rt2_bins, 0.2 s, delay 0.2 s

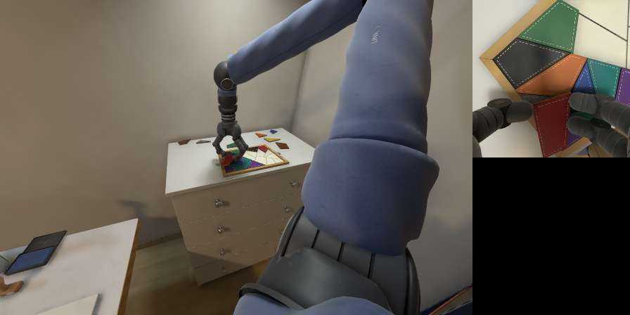R 538 -557 40, -2 0 -100, -97 -25 2, 40, tips 0 -32 159, 15 30 160, -15 31 160. Base. Head -51 32. Camera 110 -77 433, 53 -66 -53, -78 -63 0

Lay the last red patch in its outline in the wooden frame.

0 125 107 127 129 128 191 212 128 128 128 128 128 128 128 128 128 128 128 128 128 128
